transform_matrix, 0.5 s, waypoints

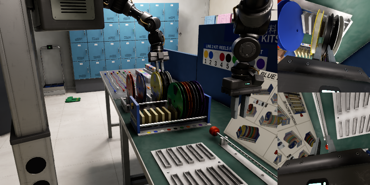R 488 -395 142, 0 0 -100, -97 24 0, 22. L 574 187 172, -8 -33 -94, 97 -23 0, 14. Base. Camera -99 -819 413, 45 85 -28, 88 -47 -3
right matrix: -0.239 -0.971 0.005 0.488 -0.971 0.239 0.000 -0.395 -0.001 -0.004 -1.000 0.142; gripper: 0.022
left matrix: 0.218 0.973 -0.080 0.574 0.915 -0.232 -0.331 0.187 -0.340 -0.002 -0.940 0.172; gripper: 0.014
base: 0.000 0.000 0.000

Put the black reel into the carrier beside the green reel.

right matrix: -0.239 -0.971 0.005 0.488 -0.971 0.239 0.000 -0.396 -0.001 -0.004 -1.000 0.142
left matrix: 0.218 0.973 -0.079 0.566 0.915 -0.232 -0.331 0.155 -0.340 0.000 -0.940 0.247; gripper: 0.010
